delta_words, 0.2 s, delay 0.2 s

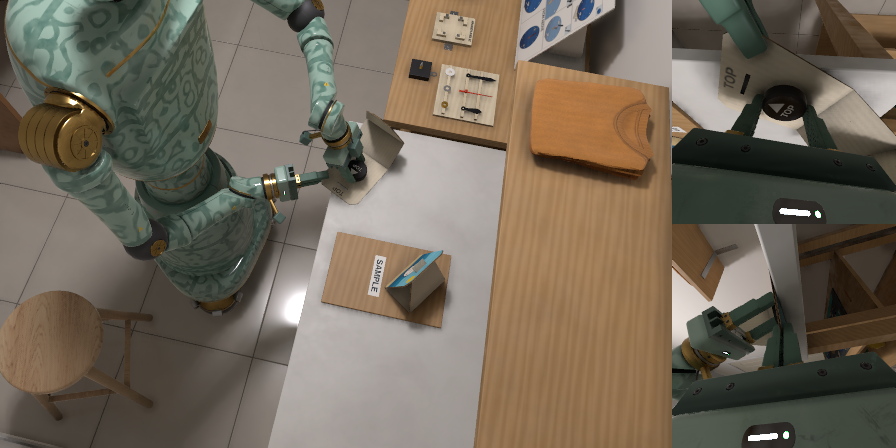R -7 1246 671, 97 -1 22, 1 100 1, 2. L 72 1227 684, 35 93 -13, 40 -3 92, 55. Base. Camera 2029, 2 92 40, 100 -2 0

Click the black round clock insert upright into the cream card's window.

R right 0 tipaway 0 open 1 L left 1 up 2 tipaway 0 close 10 B500500500
